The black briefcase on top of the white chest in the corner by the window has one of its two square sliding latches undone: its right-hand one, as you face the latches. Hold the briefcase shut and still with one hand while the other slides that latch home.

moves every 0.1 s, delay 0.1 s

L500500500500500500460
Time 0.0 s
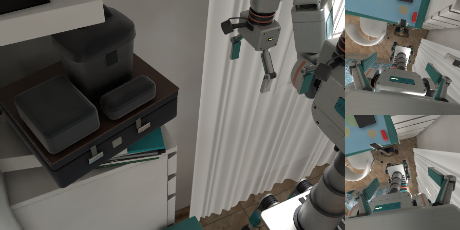C547 R556668447500600500458500591144e602629513 L589651392500600500458500591144e656631372

R495504503503500502500 L494502498500502502460
R488511508507499505500e493503500 L485505495501504506460
R479518513511498508500e488505500 L473509492501508511500
R472523517515497511500e483507500 L463511491502510516500
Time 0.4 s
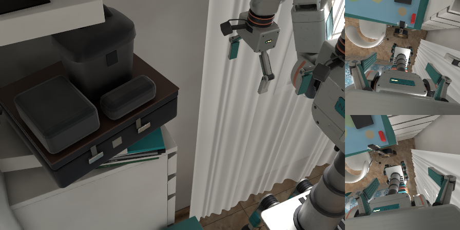C547 R553671449496600506457493590144e600629513 L585652391495600500461498592144e655633368

R471522517515497512500e484507499 L462511493502511517500e502505470
R475517515514497511500e486506499 L467508495503509516500e515495490
R479512513512497509500e488505499 L473506496503508514460e522488506
R482510512510497508500e490505499 L476504497502506512460e522487511
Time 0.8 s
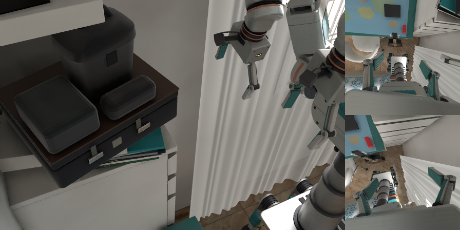C547 R545677454484596521456474586144e595631512 L574656389480598504473491596104e657633363

R479511512511496509500e490504499 L471506495502507513460e519490509
R474512513514495512500e490505498 L464509493502509516463e517492503
R470512513516493514500e490505496 L459510492503511518500e514495496
R469510512517492515500e489506495 L457511492503512520500e511498489
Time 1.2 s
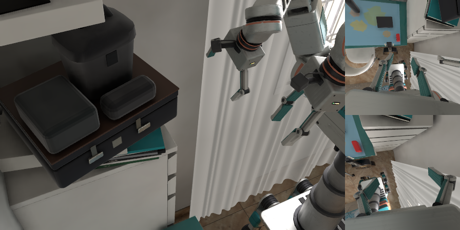C547 R537681458472590533456457579144e592633512 L564659387466594508484485598058e662630365

R468507510517491515500e489506495 L455511493503512521500e507501483
R468504508517490516500e489506495 L454512494503512521500e502504477
R468503505516490516500e489506495 L454512494503513521500
R470501502516489516500e489507496 L454511495503513521500
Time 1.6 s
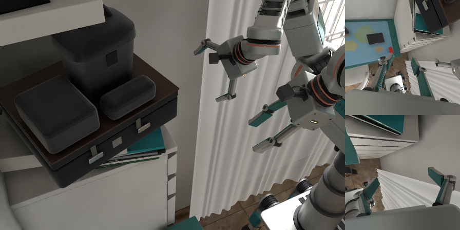C547 R527683461453576545458436565144e588635510 L549662386448584517501481598058e663631358

R472498499516488516500e487508496 L455511496502513521500
R473497496515487516500e485509497 L455511498502513521500
R474495492515487516500e485510497 L454512498502513520500
R476494488514486516500e488508496 L454512499503513520500
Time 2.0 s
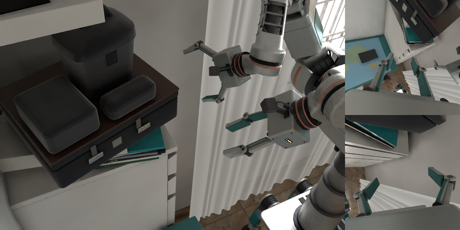C547 R518682460435558549463420547144e584638509 L535666385434570528520481596058e658636348

R478493484514485516500 L454512500503512520500
R481492481513485515500 L454512500503512521500
R484491478513484515500 L455512503502513521500
R486491475512483515500 L455511504502513521500
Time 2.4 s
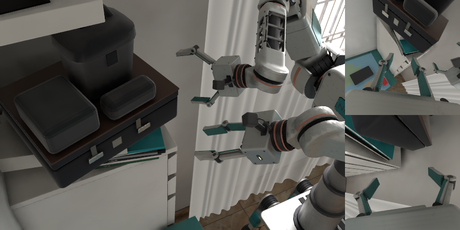C547 R511680455419539544471408528144e582639507 L520670385426554539537484592058e650646339

R489492471512483515500 L455511506502513521500
R491492469512482515500 L455511507503513521500
R495492467511482514500 L457511510503512520500
R498492467509483513500 L461510511503511518500
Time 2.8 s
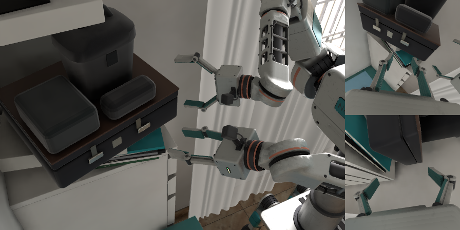C547 R508677445407519531483402511144e582639504 L506673388423536552553491585058e637662332

R501493470508485512500 L466509512502509516500
R503495474506487510500 L473507512502508514500
R503496481504490507500 L481505509502506511500
R502498489
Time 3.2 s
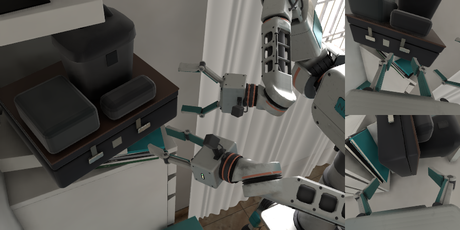C547 R509675436402506518494400502144e583639502 L496676392423523560561499579058e627676332

R501499495501497502500
hold
hold
hold
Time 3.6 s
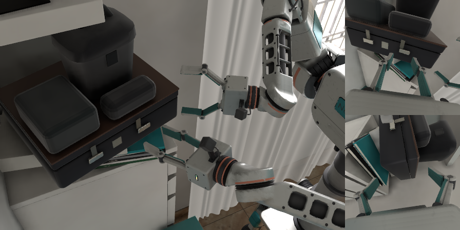C547 R509675435401504515496400501144e582639502 L495676392424521561562500578058e626679332

hold
hold
hold
hold
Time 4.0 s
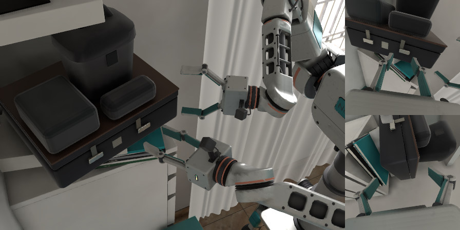C547 R509675435401504515496400501144e582639502 L495676392424520561562500578058e626679332

hold
hold
hold
hold
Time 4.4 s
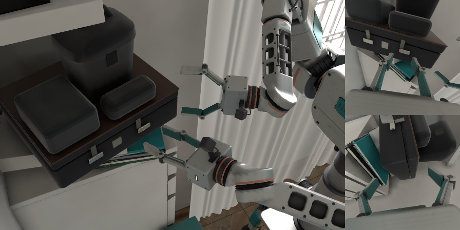C547 R509675435401504515496400501144e582639502 L495676392424520561562500578058e626679332

hold
R488501499500501500500
R476502497
R466502496
R464502496500501499500
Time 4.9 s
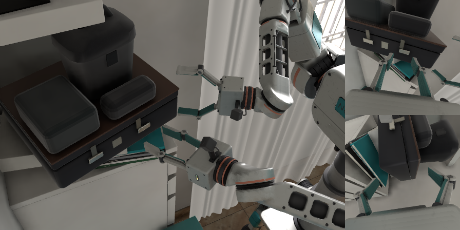C547 R503675434401505516496400501144e580641501 L495676392424520561562500578058e626679332

R469501497
R476500498
hold
R492500499
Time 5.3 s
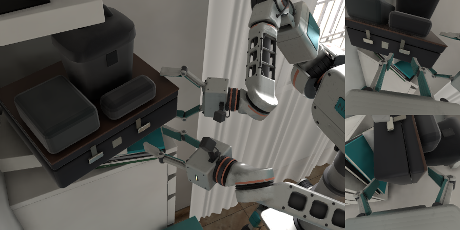C547 R494675434402506517495400501144e575645500 L495676392423520561562500578058e626679332

hold
hold
hold
R500500500500500500460 L495502507
R500500500500500500460 L490504512
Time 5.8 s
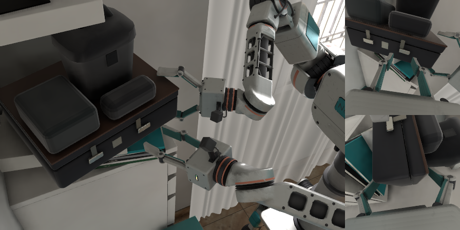C547 R494675434402505517495400501144e575645501 L495676392424520561562500578058e625679332

R500500500500500500460 L486504516
L486503515
L489501511500499500500
L492500507
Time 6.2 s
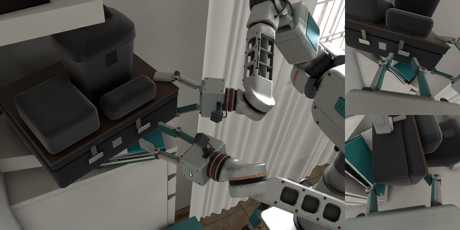C547 R494675434402505517495400501109e575645500 L491677397424521561563500578058e621680338

L495500504
R500501500500500500490
hold
hold
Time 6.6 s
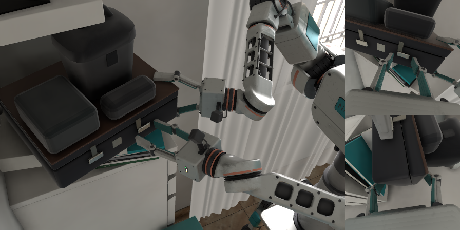C547 R494675434402505517495400501109e575645500 L490677398423521561562500579058e620680339

hold
L498500500
L497500498
L495500497
L494500496
L494500495
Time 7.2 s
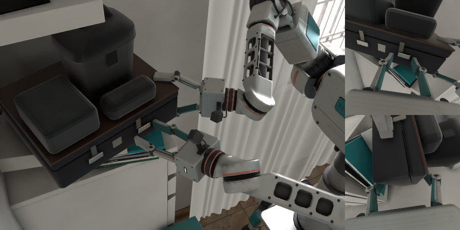C547 R494675434402505517495400501109e575645500 L489677398423521561562500578058e619681341

L494500495
L494500494
L494500494
L494500494
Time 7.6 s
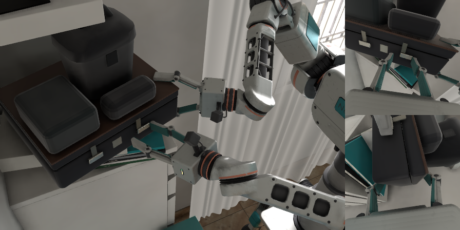C547 R494675434402505517495400501109e575645500 L487677396423521561562500578058e618682343

L494500495
L494500495
L495500496
L496500497
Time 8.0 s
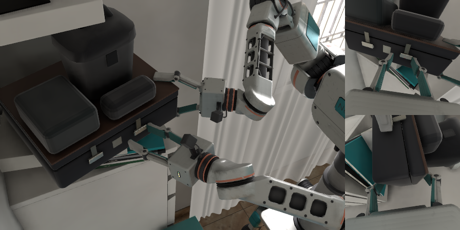C547 R494675434402505517495400501109e575645500 L485677395423521561562500578058e617683345

hold
R500500500 L500500500
hold
hold
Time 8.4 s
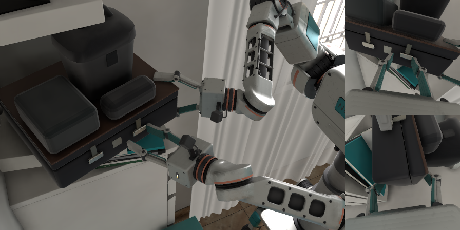C547 R494675434402505517495400501109e575645500 L485677394424521561562500578058e617683345

hold
hold
hold
R500500500500500500535 L504500498500500500540
L510500494500500500540
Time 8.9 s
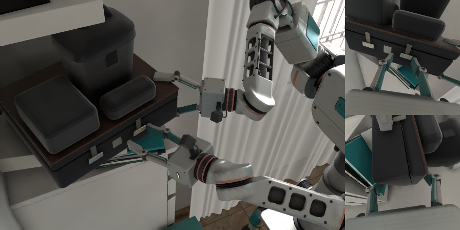C547 R494675434402505517495400501109e575645500 L485677395423521561562500578058e617683344

L521498484500500500540
R502500500 L531496474500500500540
R512500500 L538493467500500500540
R525500501500499499500 L540492465500501500540
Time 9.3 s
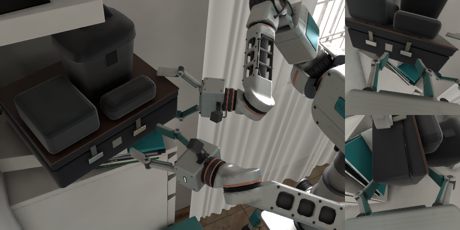C547 R494675434402505517495400501144e575645500 L493676388423520560561500579113e625680332

R540500502 L537492467500501499531
R548500503500499498500 L532492471
R547501503 L525494477
R539501503 L518496483
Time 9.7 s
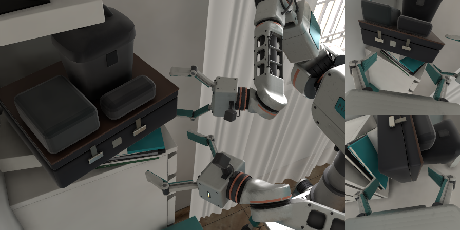C547 R506675434401506516494400501144e581640502 L503674379423521560562500579144e635678321

R525501502500500499500 L511498490
hold
hold
hold
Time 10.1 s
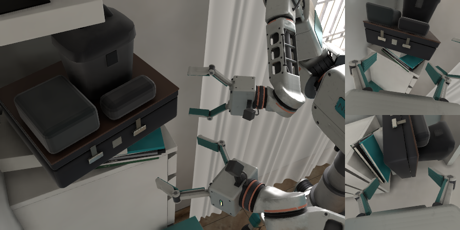C547 R514675435401507515493400501144e584638502 L507673375423521561562500578144e638677319

hold
hold
hold
hold
